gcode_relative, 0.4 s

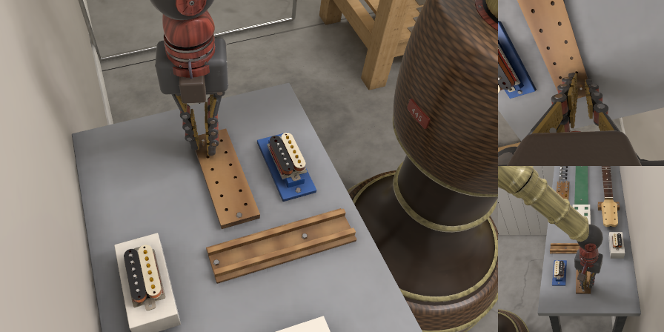R 618 -33 37, -1 0 -100, 94 -35 -1, 13. Camera 751 464 644, -24 -55 -80, -92 40 0

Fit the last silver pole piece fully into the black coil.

G91 G1 X0.4 Y0.1 Z-1.3 A0.0 B0.0 C0.0 S0.0
